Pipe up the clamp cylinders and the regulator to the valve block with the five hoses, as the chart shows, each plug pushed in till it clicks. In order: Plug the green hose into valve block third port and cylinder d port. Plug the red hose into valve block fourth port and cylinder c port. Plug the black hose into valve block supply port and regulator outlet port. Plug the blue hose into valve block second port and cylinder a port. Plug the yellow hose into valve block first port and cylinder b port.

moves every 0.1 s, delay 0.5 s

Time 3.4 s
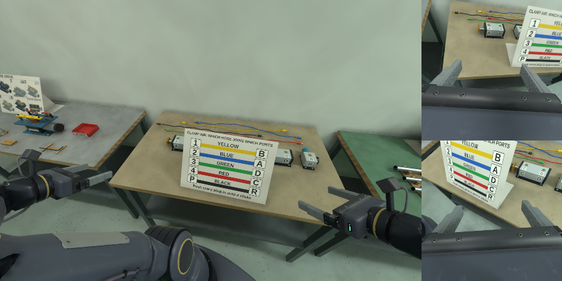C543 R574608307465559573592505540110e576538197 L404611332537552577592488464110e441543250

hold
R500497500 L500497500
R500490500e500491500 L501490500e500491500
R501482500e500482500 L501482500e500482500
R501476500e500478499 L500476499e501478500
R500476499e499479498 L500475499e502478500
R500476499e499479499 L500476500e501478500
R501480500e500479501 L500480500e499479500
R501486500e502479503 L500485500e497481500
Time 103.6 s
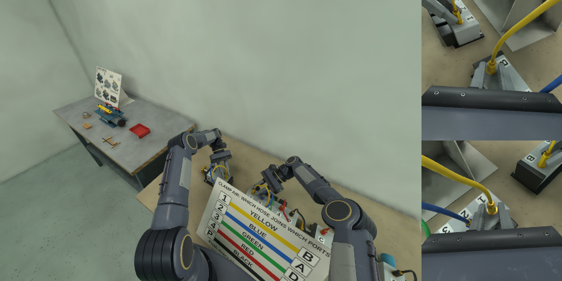C543 R552682352426565480475500597023e591613291 L520682375528558423406500466022e472609358

R522464496502507488500 L488465518511493505500
R519461493502508487500 L486462515512491506500e484461490
R517461491502509487500 L486462512512490506500e483461488
R515464491502510487500 L487463511512491506500
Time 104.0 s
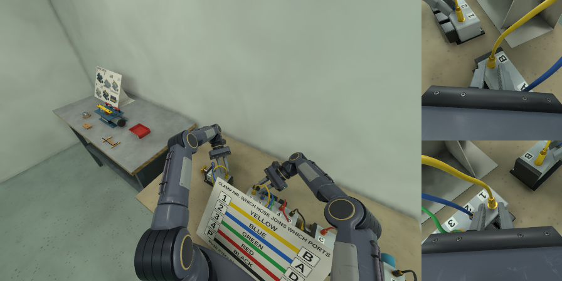C543 R559676353431570482475500597023e592607290 L517676381526564428406499465022e472605358

R515465491502510488500 L489464510511491506500
R513471492501508490500 L491471508509492504500
R509479495500505493500 L493479506507494503500
R505488497500503496500 L496488503504497502500
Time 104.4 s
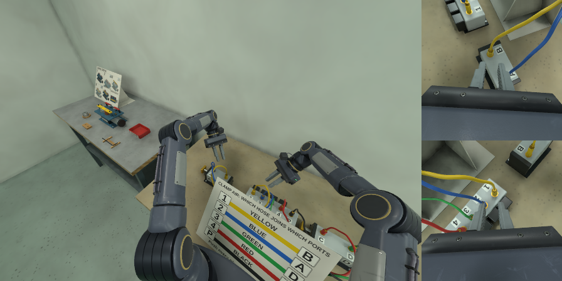C543 R567660352444583492487501599023e595585282 L511660389528578444411499454022e466588353

Re502499497 L499495500
hold
hold
hold
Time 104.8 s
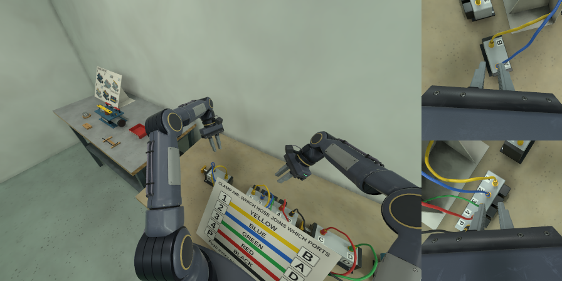C543 R573648349457590500499500600023e593571275 L507648394528587459418500443022e462576347

hold
hold
L501499498
hold
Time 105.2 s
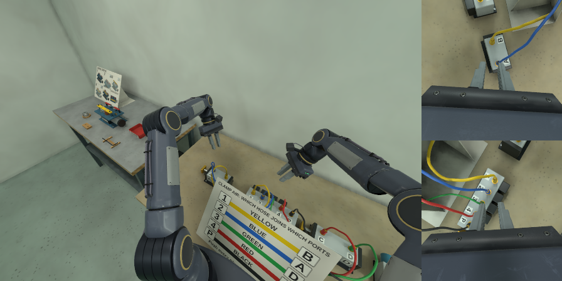C543 R573647349458591500501500600023e593570274 L507647394528587460418500443022e462575347

hold
hold
hold
hold
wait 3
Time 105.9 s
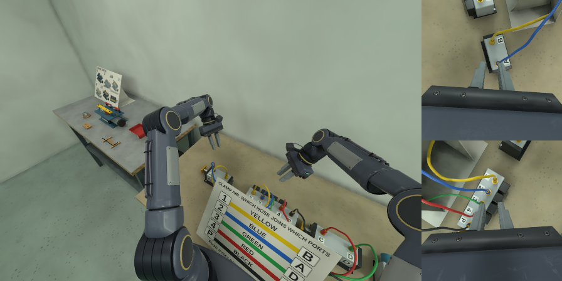C543 R573647349458591500501500600023e593570274 L507647394528587460418500443022e462575347

hold
hold
hold
hold
